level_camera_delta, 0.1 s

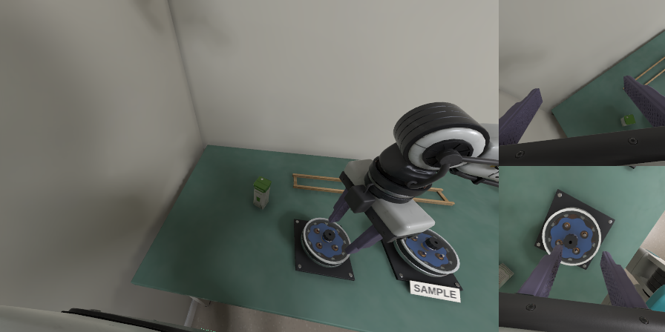R 211 368 163, 0 100 1, 17 1 -99, 60. L -99 -84 457, 40 76 52, 79 0 -61, 128. Base. Camera 518, 0 70 72, 100 0 0

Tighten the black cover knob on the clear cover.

R502485485499486500500 L500500500 B500500500
